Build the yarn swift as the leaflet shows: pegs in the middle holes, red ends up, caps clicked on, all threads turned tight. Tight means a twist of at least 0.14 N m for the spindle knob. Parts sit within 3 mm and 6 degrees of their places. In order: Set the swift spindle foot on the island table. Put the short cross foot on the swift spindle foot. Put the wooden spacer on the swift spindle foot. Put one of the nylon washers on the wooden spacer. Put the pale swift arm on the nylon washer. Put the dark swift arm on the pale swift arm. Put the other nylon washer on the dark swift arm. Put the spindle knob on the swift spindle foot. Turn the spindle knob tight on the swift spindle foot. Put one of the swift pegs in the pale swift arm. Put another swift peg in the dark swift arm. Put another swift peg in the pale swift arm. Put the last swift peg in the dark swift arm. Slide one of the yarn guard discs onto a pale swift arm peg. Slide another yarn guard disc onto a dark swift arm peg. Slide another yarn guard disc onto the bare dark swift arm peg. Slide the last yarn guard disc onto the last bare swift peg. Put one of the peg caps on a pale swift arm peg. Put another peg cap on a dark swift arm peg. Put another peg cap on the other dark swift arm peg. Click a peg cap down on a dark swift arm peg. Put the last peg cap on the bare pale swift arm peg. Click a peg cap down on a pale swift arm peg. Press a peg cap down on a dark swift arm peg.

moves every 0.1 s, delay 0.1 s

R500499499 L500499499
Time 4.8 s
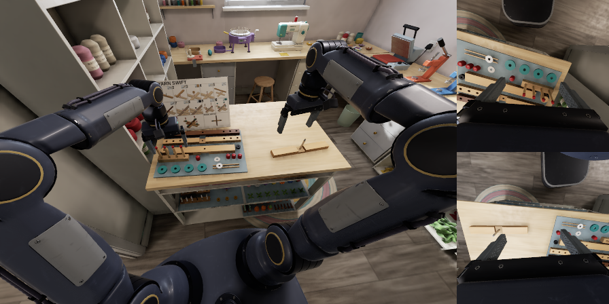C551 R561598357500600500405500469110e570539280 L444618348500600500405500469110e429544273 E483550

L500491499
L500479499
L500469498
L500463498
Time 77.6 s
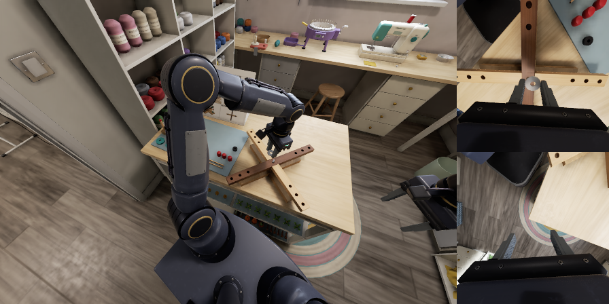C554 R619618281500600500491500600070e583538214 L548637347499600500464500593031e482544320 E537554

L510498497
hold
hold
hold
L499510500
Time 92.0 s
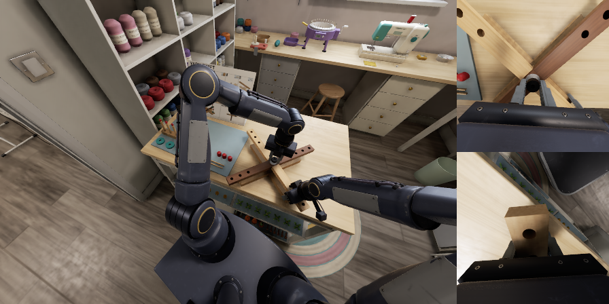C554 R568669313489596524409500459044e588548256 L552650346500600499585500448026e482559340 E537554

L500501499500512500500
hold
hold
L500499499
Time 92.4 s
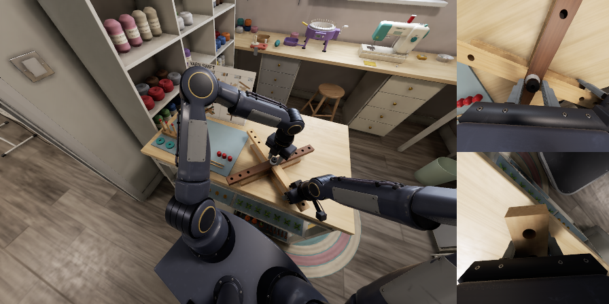C554 R568669313489596524409500459044e588548256 L552650346500600499567500425035e481561342 E537554

hold
L500498499
L500497499500496500500
L500497499500477500500
L500499499500457500500
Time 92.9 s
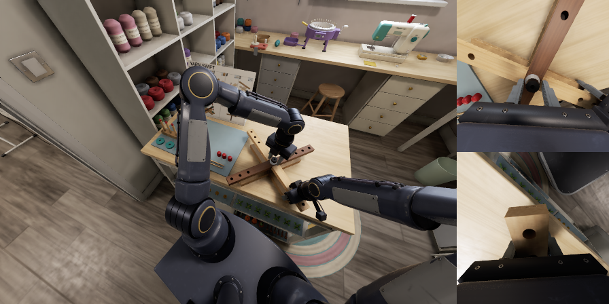C554 R567669312489596524409500459044e588548256 L553650346500600499571500430036e481560341 E537554

L500499499500448500500
L500499498500447500500
L500499499501445500500e505493491
L500500499501446500500
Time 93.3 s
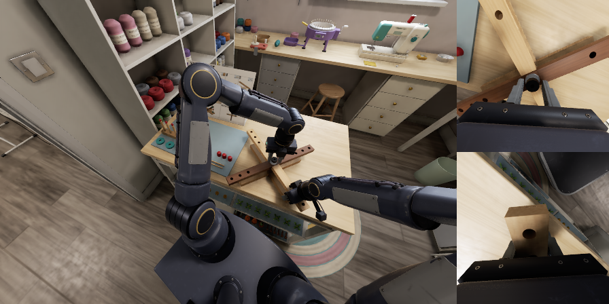C554 R567669313489597524409500459044e588548256 L553650346500600499600500501036e483556337 E537554

L499500499500447500500
L499499499500446500500
L500499499500447500500
L500499499500446500500
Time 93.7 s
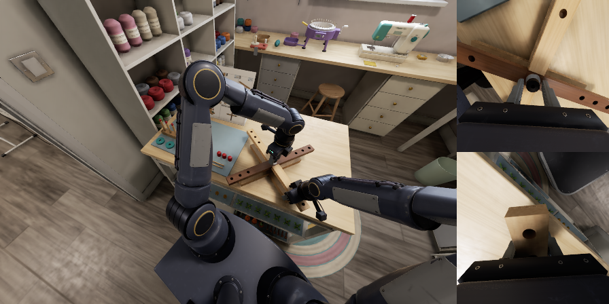C554 R567669313489597524409500459044e588548256 L552650346501600500569500573036e485553333 E537554

L500499499500445500500
L500499499500447500500
L500499499500446500500
L499499499500445500500
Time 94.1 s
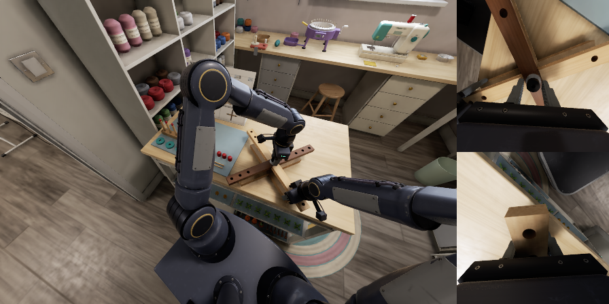C554 R567669313489597524409500459044e588548256 L553649346501600500493500600036e488549328 E537554

L499499499500446500500
L500500499500447500500
L500500500500447500500
L499499499500446500500
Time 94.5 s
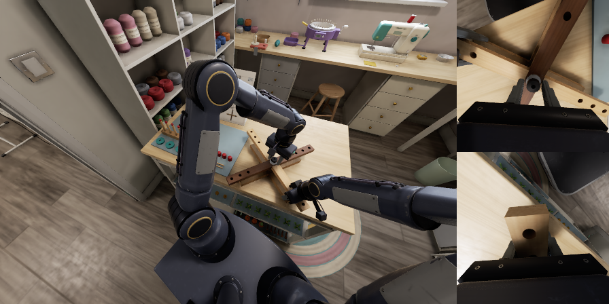C554 R567669313489597524409500459044e588548256 L553650346500600501422500563036e491547323 E537554

L499499499500447500500
L500499499500446500500
L500499499500447500500
L500500499500447500500
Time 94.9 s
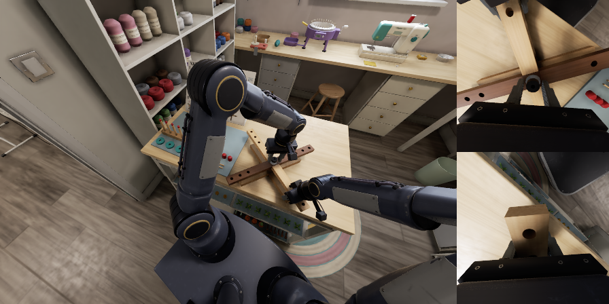C554 R567669313489597524409500459044e588548256 L553649346500600500401500486036e495545318 E537554

L499500499500447500500
L499499499500447500500e508498491
L500499499500447500500
L500499499500446500500
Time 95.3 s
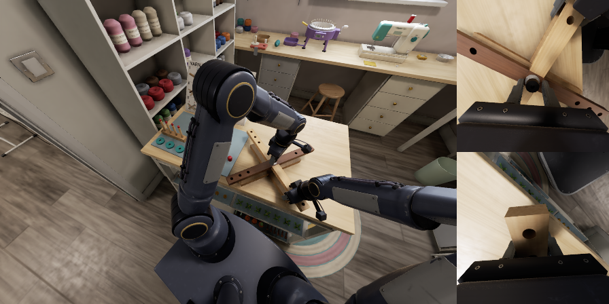C554 R567669313489597524409500459044e588548256 L552650346500600500442500419036e499544313 E537554

L500499499500447501500
L499500499500450501500
L500500499501470500500
L500499499501489500500
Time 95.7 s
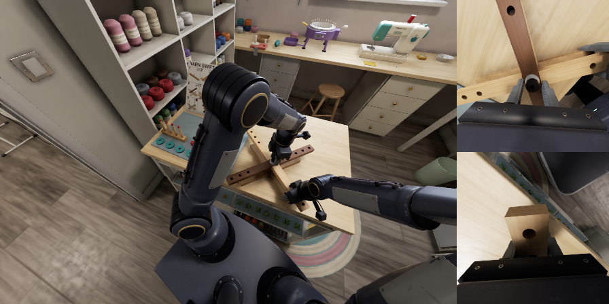C554 R567669313489597524409500459044e588548256 L552650346499600499513499401036e504543308 E537554

hold
L499499500500500500464
hold
hold
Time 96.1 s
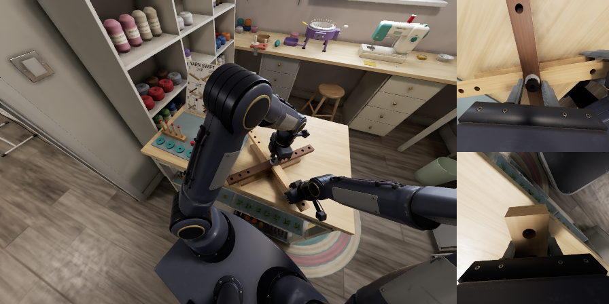C554 R567669313489597524409500459044e588548256 L552649346499600500517500401035e505543306 E537554

hold
hold
hold
L500500499500523500500
L500500499500546500500
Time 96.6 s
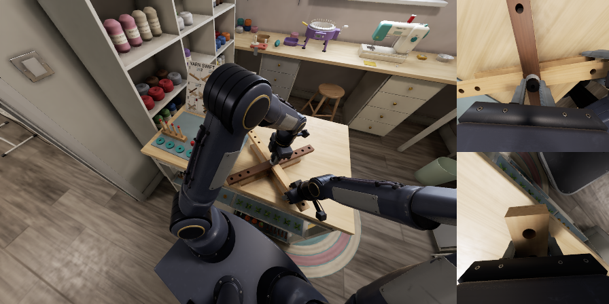C554 R567669313489597524409500459044e588548256 L552649346499600500512500401025e505543307 E537554

L500500499500553499500
L500500499500553499500
L500500499500553500500
L500500499500553500500
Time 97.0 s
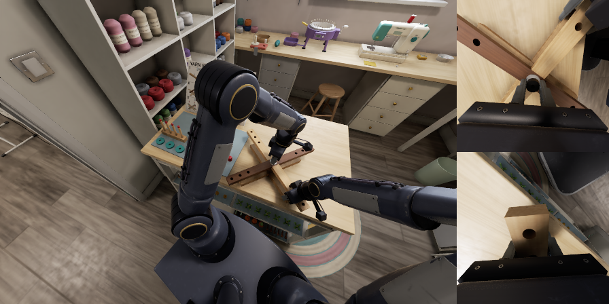C554 R567669313489597524409500459044e588548256 L552650346499600500445500417025e500544312 E537554

L500500499500554500500
L500500499500554500500
L500499499499554500500
L500499499500553500500
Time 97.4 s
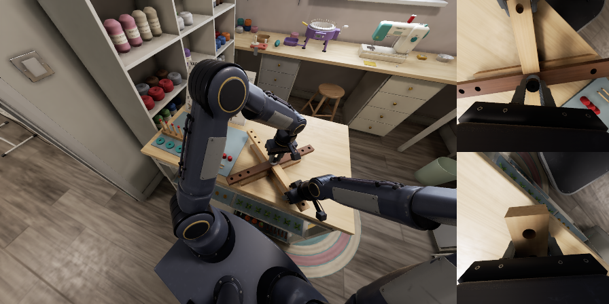C554 R567669313489596524409500459044e588548256 L553650346499600501400500492025e496545317 E537554

L500499499500554500500
L500499499500554500500
L500499499500554500500e490507515
L500499499500553500500
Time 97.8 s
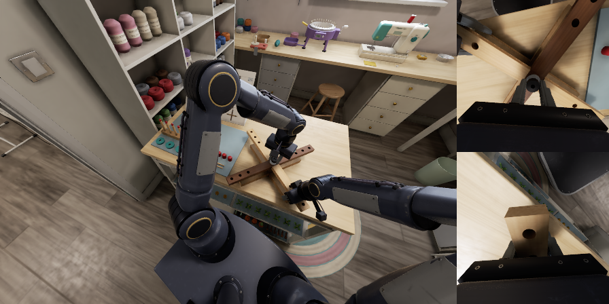C554 R567669312489596524409500459044e588548256 L552650346500600501426499567025e492546322 E537554

L500499499500555500500
L500499499500554500500
L500499499500553500500
L500499499500553500500
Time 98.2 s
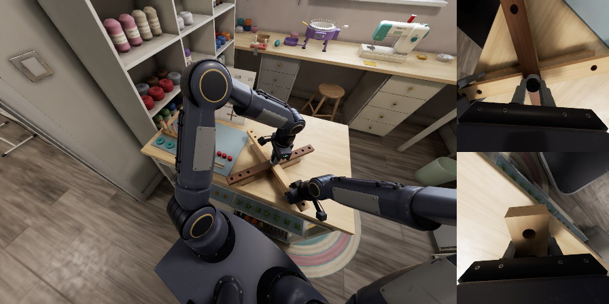C554 R567669312489596524409500459044e588548256 L552649346500600501499499600025e488549327 E537554

L500499499500553500500
L500499499500554500500
L500499499500555500500
L500499499500553500500
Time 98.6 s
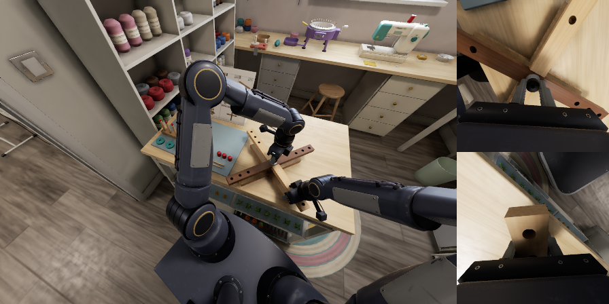C554 R567669312489596524409500459044e588548256 L552650346501600500572500569025e485552332 E537554

L500499499500554500500
L500499499500555500500
L500499499500553500500
L500499499500552500500
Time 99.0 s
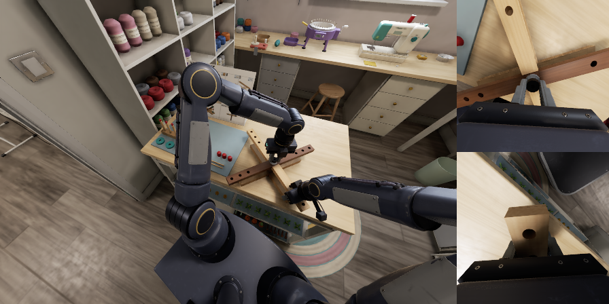C554 R567669312489596524409500459044e588548256 L553650346500600500600500495025e483556336 E537554

L500499499500554500500
L500499499500551500511
L500499499500531500500
L500498499500511500500
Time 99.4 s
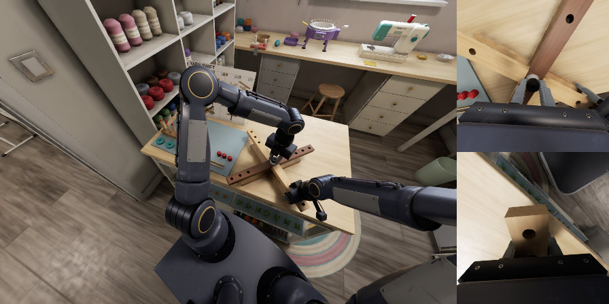C554 R567669312489596524409500459044e588548256 L553650346500600499570500428025e481560341 E537554

hold
L500500498500496500500
L500500498500477500500e502498499
L499499499500457500500
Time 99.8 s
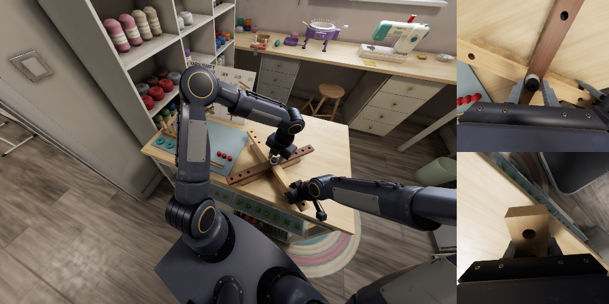C554 R567669312489596524409500459044e588548256 L553650346500600499571500430036e481560341 E537554

L499499499500447500500
L500500499500446500500
L500499499500445501500
L500499499500446500500
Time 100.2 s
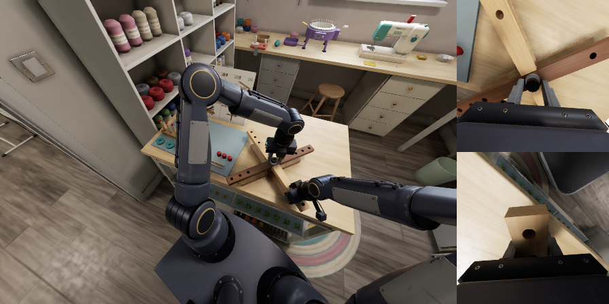C554 R567669313489596524409500459044e588548256 L553650346500600499600500501036e482557338 E537554

L500499499500446500500
L499499499500446500500
L500499499500446500500
L500500499500445501500
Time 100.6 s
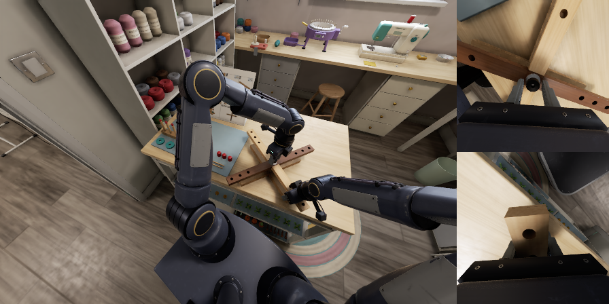C554 R567669313489596524409500459044e588548256 L553650346501600500567500574036e485553333 E537554

L500499499500446501500
L500499499501446500500
L499499499501446500500
L499499500500446500500e505497492
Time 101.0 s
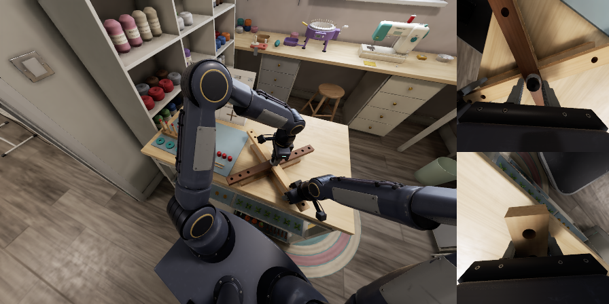C554 R567669313489597524409500459044e588548256 L553650346500600501491499600036e489549328 E537554

L500499500500447500500
L500500499500445500500
L500499498500445500500
L499499499500446500500
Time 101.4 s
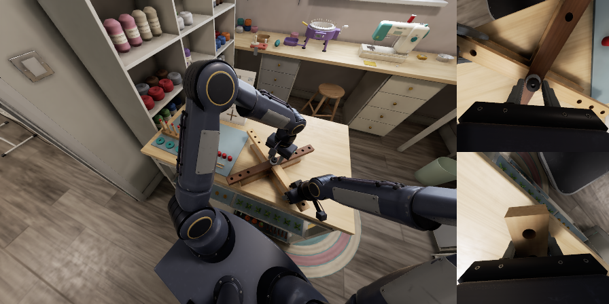C554 R567669313489597524409500459044e588548256 L553649346500600501421500562036e491547323 E537554

L499499499500446500500
L499500499500446500500
L500500499500445500500
L500499499500446500500
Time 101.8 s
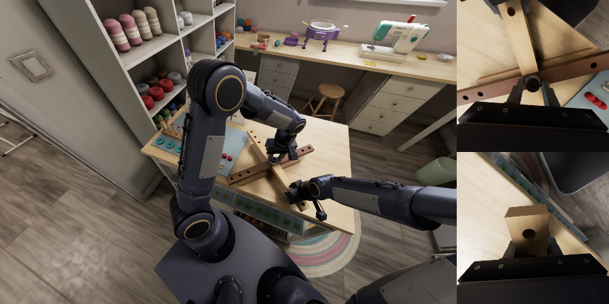C554 R567669313489597524409500459044e588548256 L552649346500600500401500484036e495545318 E537554

L500499499501446500500
L499499499501446500500
L499499499500447500500
L500499500500445500500
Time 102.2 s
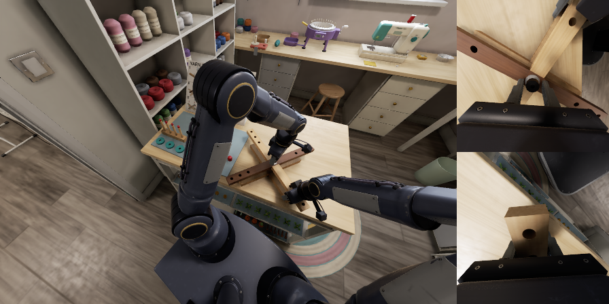C554 R567669313489597524409500459044e588548256 L552649346499600500436500423036e499544313 E537554

L500500499500446500500
L500500499500450500464
L499500499500469500500
hold
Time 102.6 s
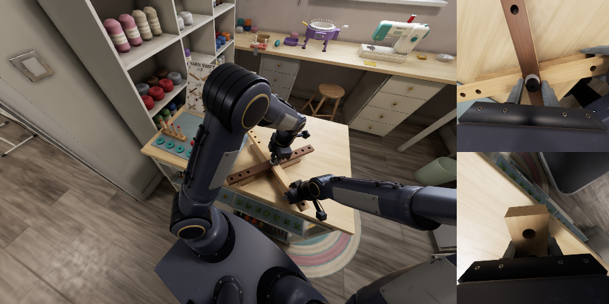C554 R567669313489597524409500459044e588548256 L553649346500600499517499401036e504543307 E537554

hold
hold
hold
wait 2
L500500499500522500500e495501509
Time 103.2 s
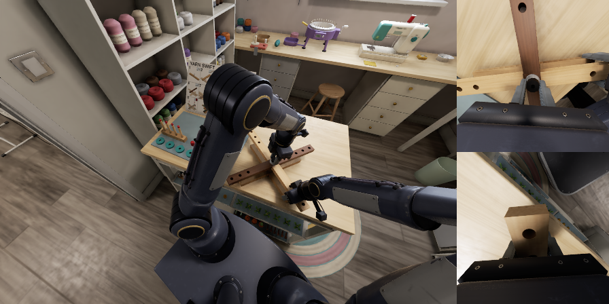C554 R567669312489597524409500459044e588548256 L552650346500600499521499402025e505543306 E537554

L500500499500544500500
L500500499500551500500
L500499499500552500500
L500499499500553500500
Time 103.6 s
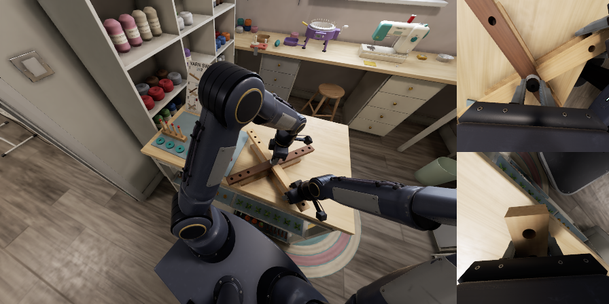C554 R568669312489597524409500459044e588548256 L552650346499600500479500402025e502544310 E537554

L500499499500553500500
L500499499500552500500
L500499499500553499500
L500499499500552499500
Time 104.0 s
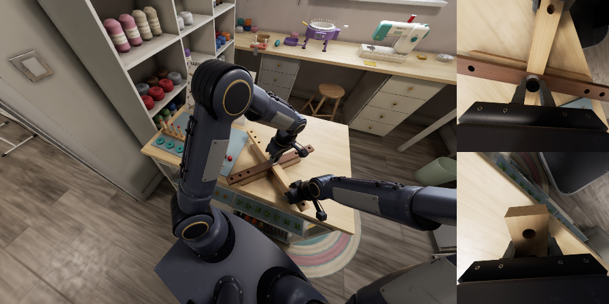C554 R567669312489597524409500459044e588548256 L552650346499600501410499456025e497544316 E537554

L500499499500551500500
L500499499500552500500
L500499499500553500500
L500499499500552500500
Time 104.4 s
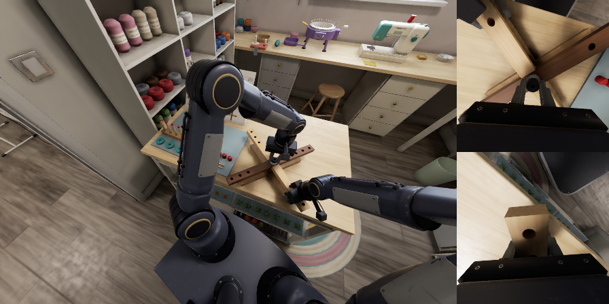C554 R567669312489597524409500459044e588548256 L552650346500600501406500533025e493546320 E537554

L500499499500552500500
L500499499500552500500
L500499499500552500500
L500499499500552500500e492508514
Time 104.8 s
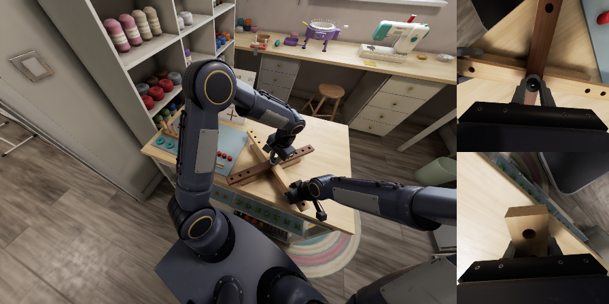C554 R567669312489597524409500459044e588548256 L553650346500600501458500591025e490548325 E537554

L500499499500553500500
L500499499500553500500
L500499499500552500500
L500499499500553500500
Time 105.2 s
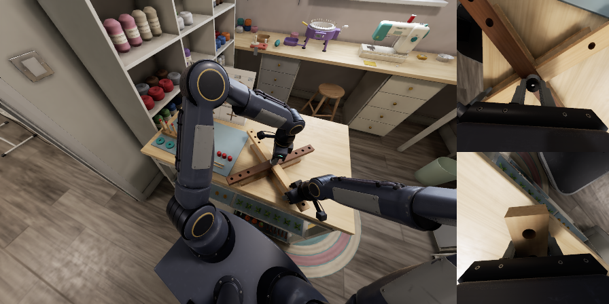C554 R567669312489596524409500459044e588548256 L553650346500600500525500597025e487551330 E537554

L500499499500553500500
L500499499500552500500
L500499499500551500500
L500499499500552500500
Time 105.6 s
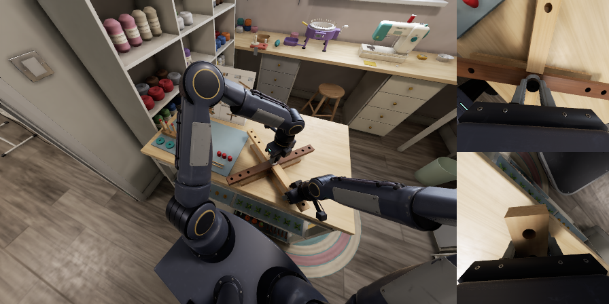C554 R568669312489596524409500459044e588548256 L553650346500600500591500541025e484554335 E537554

L500499499500553500500
L500499499500552500500
L500498499500548500511
L500498499500530500500
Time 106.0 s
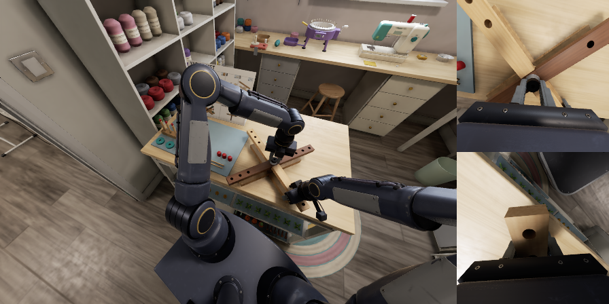C554 R568669312489596524409500459044e588548256 L553650346500600500593500463025e482558339 E537554

hold
hold
hold
hold
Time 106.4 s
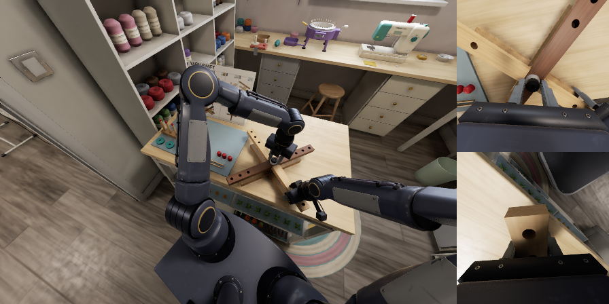C554 R567669312489596524409500459044e588548256 L553650346500600500580500440036e481559340 E537554

L499500499500496500500
L499500499500478500500
L500500499500458500500e504495495
L500499499500449500500
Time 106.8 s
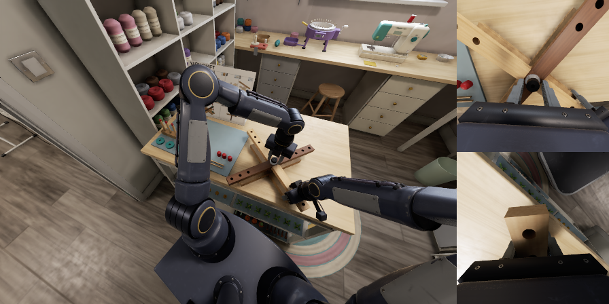C554 R568669312489596524409500459044e588548256 L552650346500600500588500452036e481558340 E537554

L499499499500448500500
L500499499500447500500
L500499499500446500500
L500499499500447500500
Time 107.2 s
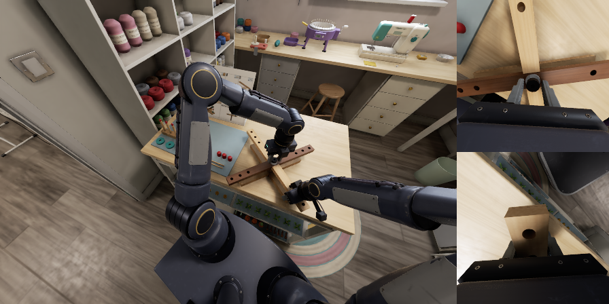C554 R567669312489597524409500459044e588548256 L553650346500600500596500529036e484555336 E537554

L500499499500447500500
L500500499500446500500
L499500499500447500500
L499499499500447500500
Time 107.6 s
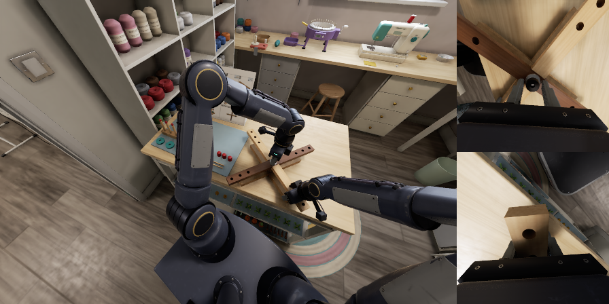C554 R567669312489597524409500459044e588548256 L553650346501600500545500589036e486551331 E537554

L500499499500448500500
L500499499500448500500
L500499500500448500500
L500499499500446500500
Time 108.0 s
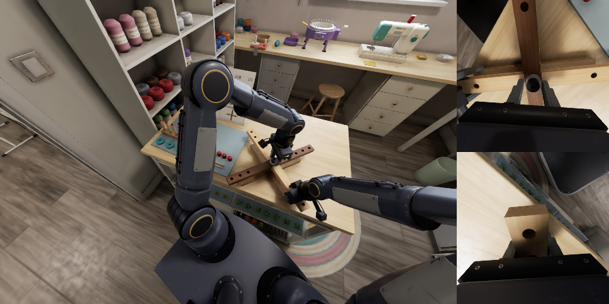C554 R567669312489597524409500459044e588548256 L553650346501600500468500595036e490548326 E537554

L499499499500446500500
L499499499500448500500e507497493
L500500499500447500500
L500500499500447500500
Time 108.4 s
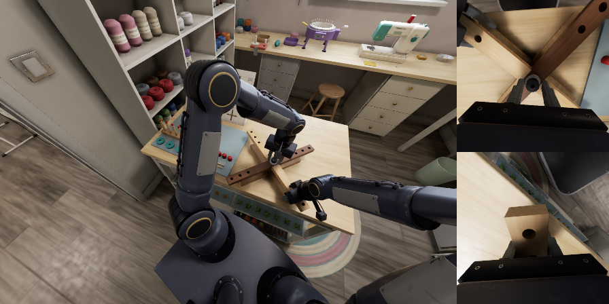C554 R567669313489597524409500459044e588548256 L552650346500600501414500550036e493546321 E537554

L500499499500448500500
L499499499500447500500
L499499499500447500500
L499499499500448500500
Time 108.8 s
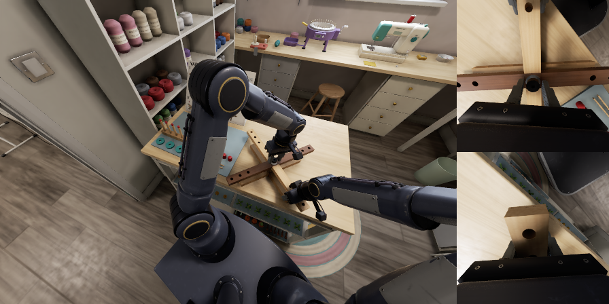C554 R567669313489597524409500459044e588548256 L553650346500600500407500462036e497545317 E537554

L500499499500447500500
L500500499500448500500
L500500499500451500464
L500500499500469500500
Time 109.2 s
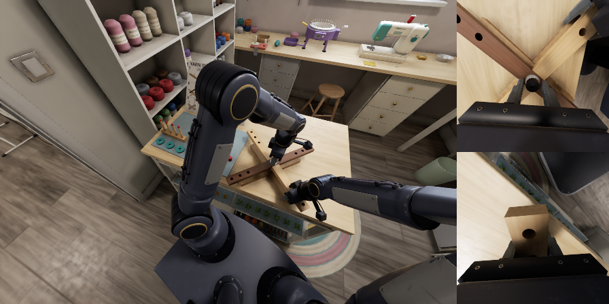C554 R567669313489597524409500459044e588548256 L552650346500600500462500408036e501544311 E537554

L500500500500489500500
hold
hold
L499500499501500500500
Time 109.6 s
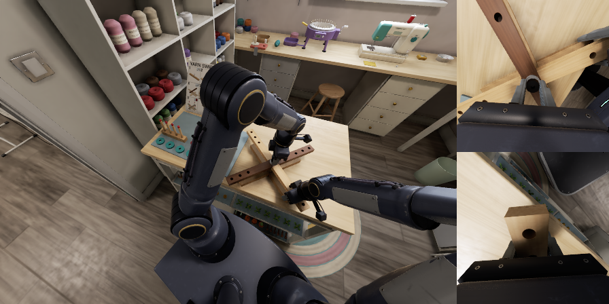C554 R567669312489597524409500459044e588548256 L553650346500600499489499401025e503544309 E537554

hold
hold
L499500499500523500500
L499500499500545500500
